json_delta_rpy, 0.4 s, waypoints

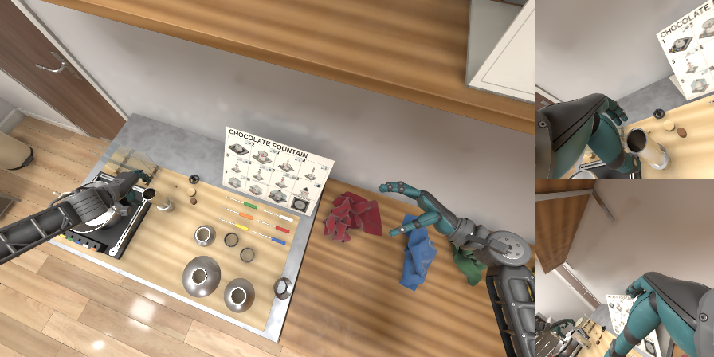R 357 -309 425, -1 94 -34, 100 1 1, 96, tips 15 -12 123, 21 106 124, 4 106 125, -13 107 122. L 470 435 236, 1 0 -100, -100 8 -1, 68, tips 15 -5 125, 24 -88 125, 7 -88 125, -10 -40 66. Base. Head 0 68. Camera 217 0 986, 37 0 -93, 0 -100 0

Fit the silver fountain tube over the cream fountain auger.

{"right": {"position": {"x": -0.1, "y": 0.1, "z": 0.0}, "rotation": {"roll": -0.4, "pitch": 0.0, "yaw": 0.1}, "thumb": {"thumb_x": -0.1, "thumb_y": 0.0, "thumb_z": 0.0}}, "left": {"position": {"x": 0.4, "y": -7.8, "z": -2.9}, "rotation": {"roll": -0.1, "pitch": 0.1, "yaw": -0.3}, "thumb": {"thumb_x": 0.1, "thumb_y": -0.1, "thumb_z": 0.0}, "index": {"index_x": -0.1, "index_y": -0.4, "index_z": -0.1}, "middle": {"middle_x": 0.0, "middle_y": -0.2, "middle_z": 0.0}, "ring": {"ring_x": 0.0, "ring_y": 0.1, "ring_z": -0.4}}, "head": {"pan": -0.2, "tilt": 0.0}}
